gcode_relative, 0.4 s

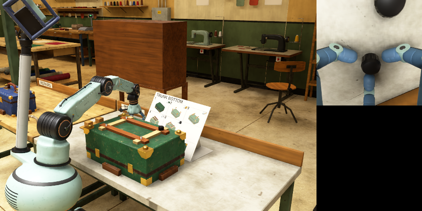R 649 183 2, 7 0 -100, 93 35 6, 39, tips 0 -27 132, 24 14 133, -24 14 132. Base. Camera -726 -1255 774, 71 63 -31, 66 -75 -1

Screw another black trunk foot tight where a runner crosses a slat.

G91 G1 X0.0 Y0.0 Z0.0 A0.0 B0.0 C0.0 S25.8
M100 (thumb) 0.0 2.0 0.0
M100 (index) -5.3 -1.8 0.0
M100 (middle) 3.8 -2.0 0.0
